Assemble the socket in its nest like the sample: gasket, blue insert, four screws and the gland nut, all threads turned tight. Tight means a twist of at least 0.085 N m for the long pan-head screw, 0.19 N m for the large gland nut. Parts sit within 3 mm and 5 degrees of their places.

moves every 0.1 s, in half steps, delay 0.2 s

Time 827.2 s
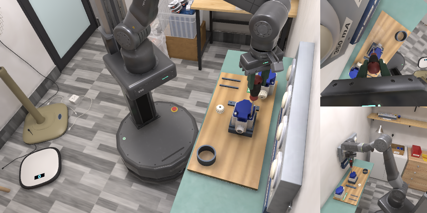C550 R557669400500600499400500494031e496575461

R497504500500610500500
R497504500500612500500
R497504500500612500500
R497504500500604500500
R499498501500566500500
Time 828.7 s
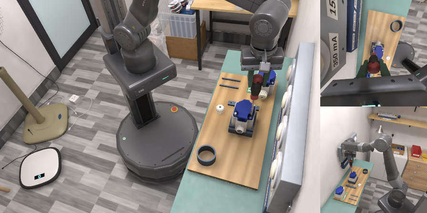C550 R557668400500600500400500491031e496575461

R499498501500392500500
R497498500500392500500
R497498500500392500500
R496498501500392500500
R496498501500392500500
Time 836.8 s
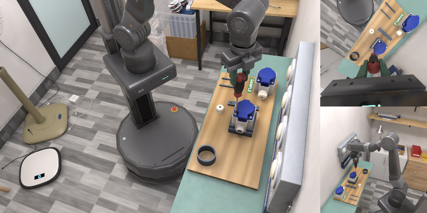C550 R544668405500600500595500533031e487569466

R499506501501608501500
R499506501501608501500
R497506503500608500500
R497506503500608500500
R499506501500608500500
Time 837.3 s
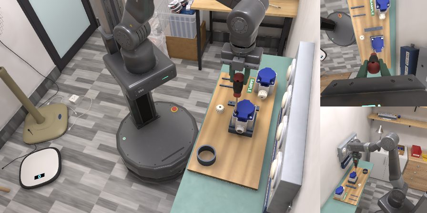C550 R544668405500600500582500442031e486569466

R499506501501608501500
R499506501501608501500
R499506501500608500500
R499506501500608500500
R499506501500608500500
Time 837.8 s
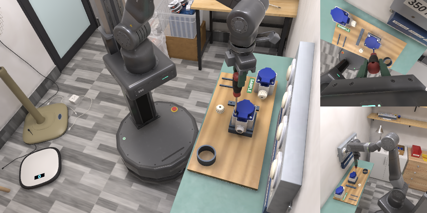C550 R544668405500600500496500400031e487569466

R499506501501608501500
R499506501500608500500
R499506501500608500500
R499506501500608500500
R497506500501608501500
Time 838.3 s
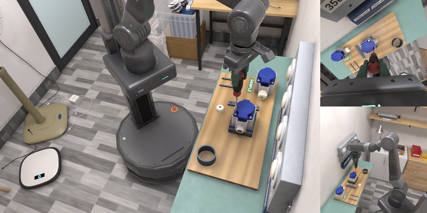C550 R544668405500600499414500449031e487569466

R497506500501608501500
R497506500500608500500
R497506503500608500500
R499506501500608500500
R499504501501608501500
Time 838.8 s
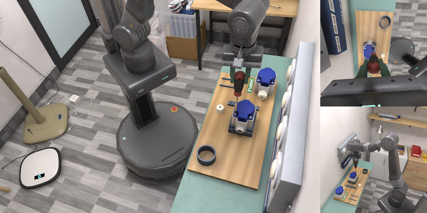C550 R544668405500600500410500544031e487569466

R497504500500608500500
R496504501500608500500
R496502501500602500500
R499496501500564500500
R499490501501516501500
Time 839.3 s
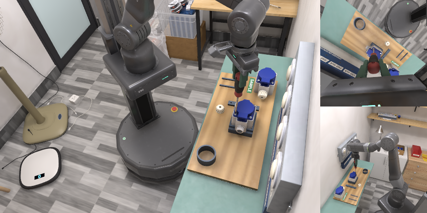C550 R544668405500600500487500599031e487569466

R499490501500460500500
R499494501500416500500
R497498503500398500500
R499498501500394500500
R499498501500394500500
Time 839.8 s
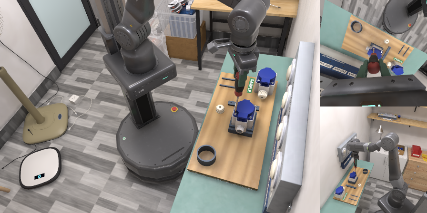C550 R544667405499600500465500594031e487569466

R499498501501392499500
R497498503501392499500
R496498501500394500500
R497498503500394500500
R499498501500392500500
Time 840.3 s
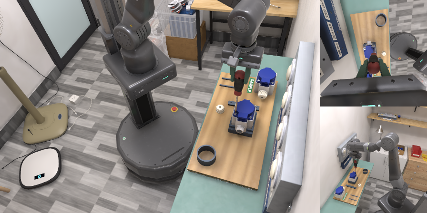C550 R544667405500600500402500522031e486569466

R499498501500392500500
R497498503500392500500
R497498503500394500500
R496498501500394500500
R497498500500392500500
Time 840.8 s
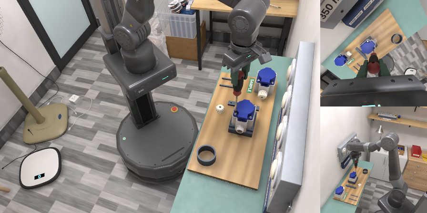C550 R544667405500600500429500429031e486569466

R497498500500392500500
R499498501500392500500
R497498503500394500500
R496498501500394500500
R497498500500392500500
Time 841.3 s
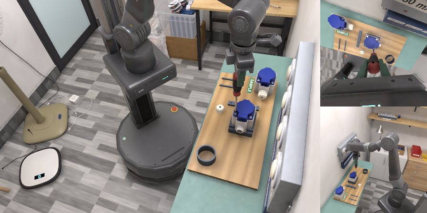C550 R544667405500600500521500402031e486569466

R497498500501392499500
R499498501501392499500
R499498501499394499500
R499498501499400499500
R497504500500436500500
